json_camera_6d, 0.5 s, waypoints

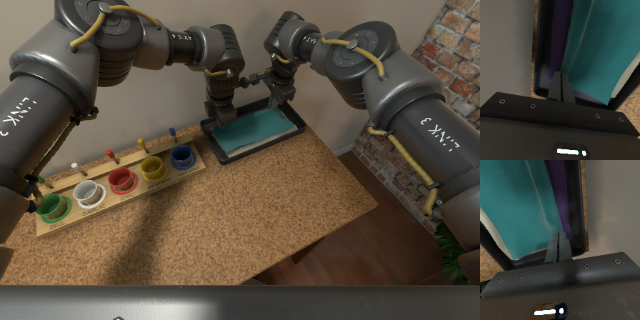R 112 -188 793, -7 43 90, -45 -82 36, 2. L -61 -114 747, -7 44 90, 44 82 -37, 2. Base. Head 0 56. Camera 1440, 0 -56 -83
{"right": {"position": [0.112, -0.188, 0.793], "rotation": [-0.890, 0.378, -0.255, -0.450, -0.818, 0.359], "gripper": 0.002}, "left": {"position": [-0.061, -0.114, 0.747], "rotation": [0.894, -0.370, 0.251, 0.442, 0.818, -0.369], "gripper": 0.002}, "base": [0.000, 0.000, 0.000], "head": [0.001, 0.978]}

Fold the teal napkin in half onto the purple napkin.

{"right": {"position": [0.113, -0.188, 0.794], "rotation": [-0.890, 0.378, -0.255, -0.450, -0.817, 0.359], "gripper": 0.022}, "left": {"position": [-0.061, -0.114, 0.746], "rotation": [0.895, -0.371, 0.249, 0.441, 0.819, -0.366], "gripper": 0.022}, "base": [0.000, 0.000, -0.001], "head": [0.002, 0.978]}
